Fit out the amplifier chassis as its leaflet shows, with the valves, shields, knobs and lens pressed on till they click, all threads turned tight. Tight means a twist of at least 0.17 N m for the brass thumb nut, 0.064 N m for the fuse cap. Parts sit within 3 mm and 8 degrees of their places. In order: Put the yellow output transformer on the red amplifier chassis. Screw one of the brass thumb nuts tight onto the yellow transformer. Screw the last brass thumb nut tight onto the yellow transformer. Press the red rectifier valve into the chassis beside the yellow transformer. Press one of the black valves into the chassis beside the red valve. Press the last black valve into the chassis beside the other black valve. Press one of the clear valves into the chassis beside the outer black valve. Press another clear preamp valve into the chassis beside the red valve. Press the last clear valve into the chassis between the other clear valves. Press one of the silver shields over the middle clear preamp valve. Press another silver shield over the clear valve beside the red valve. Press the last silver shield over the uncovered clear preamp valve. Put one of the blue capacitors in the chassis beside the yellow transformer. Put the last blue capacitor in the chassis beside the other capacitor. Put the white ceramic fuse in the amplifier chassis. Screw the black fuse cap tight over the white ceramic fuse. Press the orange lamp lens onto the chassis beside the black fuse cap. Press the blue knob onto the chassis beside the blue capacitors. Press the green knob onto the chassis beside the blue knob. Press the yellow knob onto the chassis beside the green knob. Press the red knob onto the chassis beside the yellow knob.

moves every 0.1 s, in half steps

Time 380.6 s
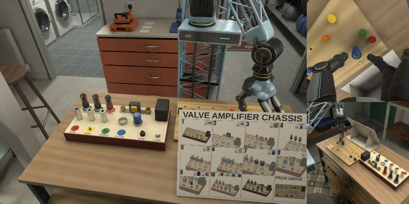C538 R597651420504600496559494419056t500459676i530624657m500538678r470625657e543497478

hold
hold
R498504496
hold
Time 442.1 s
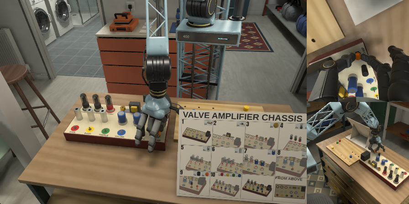C538 R498654403498600496444496417011t500482675i530595676m500517677r470596676e509504487

R503514500
R503514500
R503514500
R503516500
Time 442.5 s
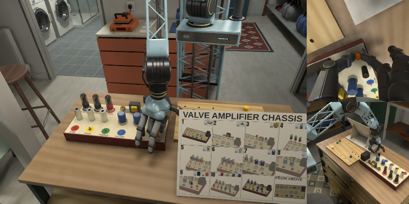C538 R498656403497600496444495417011t500483674i530595676m500517677r470596676e509505486

R503520500
R503524500
R506526499
R504530498
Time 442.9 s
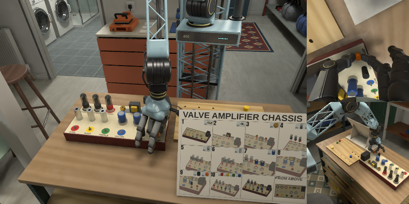C538 R498656403497600496444495417011t500483674i530595676m500517676r470596676e509506486

R503534500
R503538500
R502504497
hold
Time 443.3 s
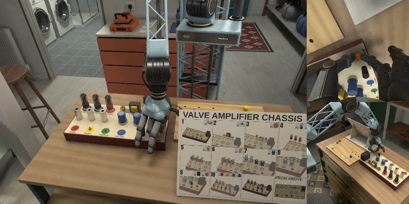C538 R497656403498600496444495417011t500482674i530595676m500517676r470596676e510506486

R504508498
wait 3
R506508499
hold
hold
R506506499t500515494m500476490
R506504499t500501500m500499500
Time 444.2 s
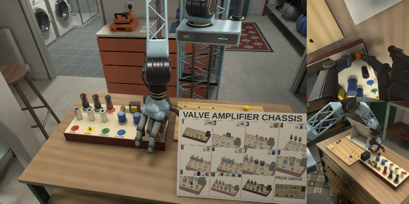C538 R498656403497600496444495417011t500482674i530595676m500517676r470596676e510506486

R504502498t500499500m500499500
R504502498m500499500
Rt500499499m500499499
R504498498m500500499
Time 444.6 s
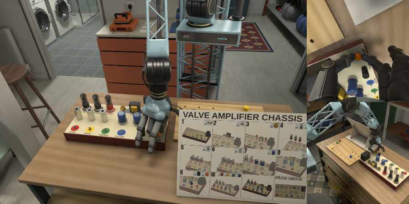C538 R498656403498600496444496417016t500480674i530595676m500520677r470596676e510505486

R503486500t500495500i500502499m500504500r500502499
R504468501t500488501i500516492m500509500r500514492
R509446507t500488501i500519489m500511500r500517491
R518430517t500491501i500516490m500508501r500516490
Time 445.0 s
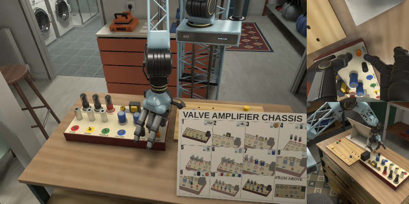C538 R499647404497600496444495417036t500470675i530610668m500529677r470610668e511501489

R540436537503498500500i500512491r500514490
R559454557503496500500i500511491m500501501r500512491e506442556
R570486569500494500500i500509493
R573510571500494500500r500504496
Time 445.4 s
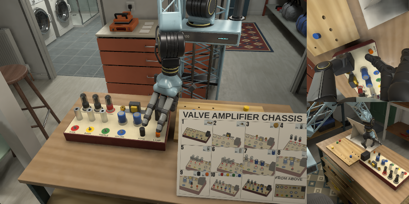C538 R511639417497600496447495416041t500467675i530623658m500531678r470623658e517489498

R575528573
R575534570503496500500r500501499
R572540573503496500500
R571542572501496498500
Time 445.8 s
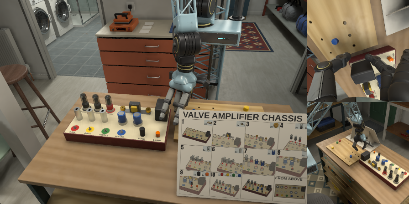C538 R526646432497600496449496414041t500467675i530624657m500531678r470624657e526483499

R572542570501496498500e512490507
R572542567500496500500e516494502
R561544559502496501500e518500494
R548544546e514506486
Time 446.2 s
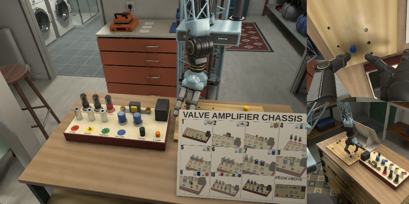C538 R540655445497600496452495413041t500467675i530624657m500531678r470624657e535482496

R528540525501498498500e498512483
R511534509e484514488
R502522501e474512497
R501512498e472506506
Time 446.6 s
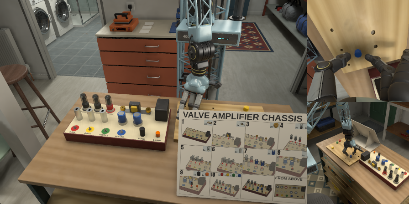C538 R542660448498600496452496412041t500467675i530624657m500531678r470624657e539485491

Re471500510
hold
hold
hold
R500516500t500503500m500496500
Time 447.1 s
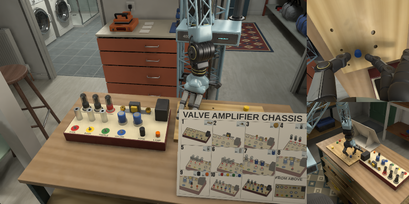C538 R542660448498600496452496412041t500467675i530624657m500531678r470624657e539485491

R498528499500500503500t500506500m500493500
R498532499t500509501m500490500
R501526498t500511501m500489500
Rt500503499m500494498
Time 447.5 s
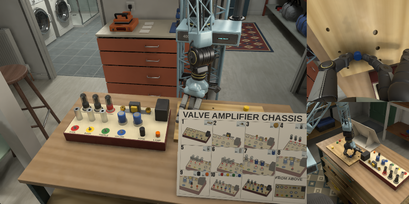C538 R541666448497600497452496412022t500476676i530624657m500521678r470624657e541488487

R501506498t500513495i500497502m500479492r500495504
Rt500522490i500493506m500466483r500493506
R503504500t500529486i500493506m500458476r500492506
Rt500530485i500492506m500457475r500492506
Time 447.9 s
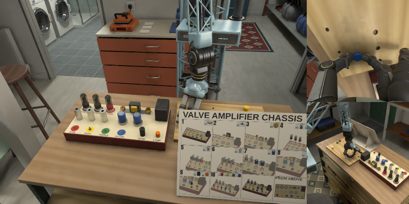C538 R541666448497600497452496412017t500478675i530618663m500518677r470617663e542488486

R503500500t500530486i500492506r500492506
R501484498i500492506m500456474r500492505
R501464498i500492505r500492505
R503440500i500492505r500492505
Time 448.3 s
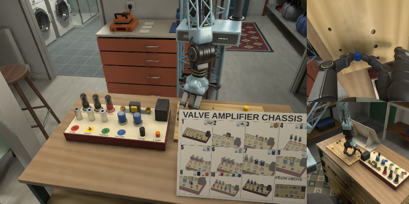C538 R541660448497600496452495412017t500478675i530607670m500519677r470607670e541485490

R501422498500502500500r500492505
R493408492501504498500i500494503r500492504e445448594
R481408485501508498500r500493504e445454592
R456428465501518498500i500496502r500494503e448474566
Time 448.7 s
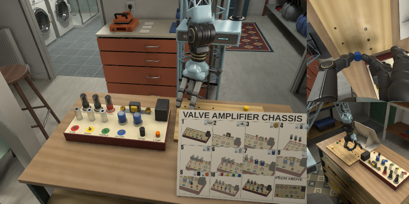C538 R538641446497600496448495415017t500478675i530600674m500519677r470598675e537475505

R436452446500528500500i500496502e447494534
R422476435500532500500
R414490434501534498500
R412498435500536500500i500497501
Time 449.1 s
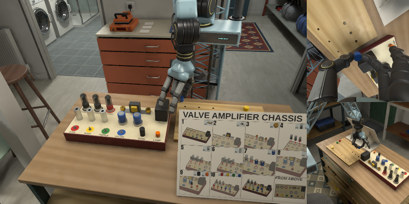C538 R521635433497600497429496429017t500478675i530597675m500519677r470595676e529476507

R412502437502536501500
R411502442500536503500
R406502448499536502500
R402500453499534502500
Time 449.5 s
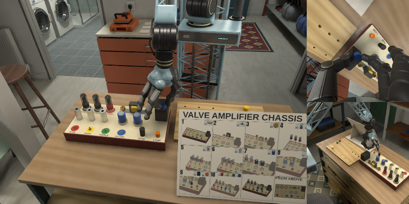C538 R501635421497600499413497451017t500478675i530595676m500519677r470595676e523483501

R400500459499534502500
R401500464499536502500e443536495
R398500470499536502500
R396500473499534502500
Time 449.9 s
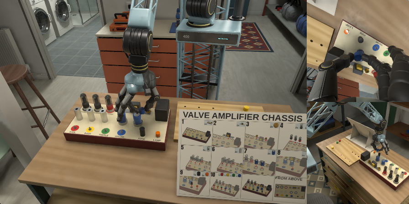C538 R479634415497600500403497475017t500478675i530595676m500519677r470595676e515490498

R398504475499534502500
R403520477499532502500
R417538479499530502500
R449560487500518503500
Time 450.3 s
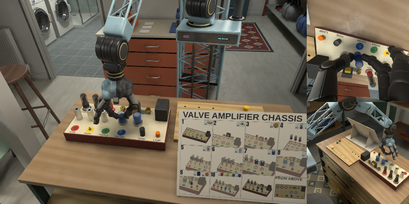C538 R459639410497600501400497497017t500478675i530595676m500519677r470595676e507500493

R484570495
R504558498499500502500
R504536501
R503520500
